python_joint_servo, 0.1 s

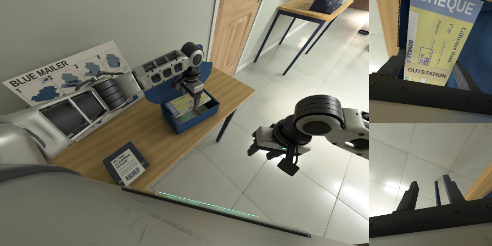R joints 55 59 -70 135 70 -94 72, 300 -200 142, 0 0 -100, 0 100 0, 50. L joints 61 14 -62 71 57 -99 4, 514 77 116, -1 1 -100, 70 72 0, 91. Torso joints 455. Base. Head 12 56. Camera 110 15 535, 55 12 -83, 21 -98 0
right.servo_j([0.954, 1.028, -1.226, 2.353, 1.213, -1.647, 1.258])
right.gripper.move(0.050)
left.servo_j([1.069, 0.244, -1.085, 1.242, 0.995, -1.724, 0.066])
left.gripper.move(0.091)
torso.move(0.455)
base.move(0.000, 0.000, 0.000)
head.move(0.208, 0.979)

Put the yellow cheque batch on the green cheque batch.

left.servo_j([1.085, 0.210, -1.086, 1.174, 0.984, -1.695, 0.037])
left.gripper.move(0.081)
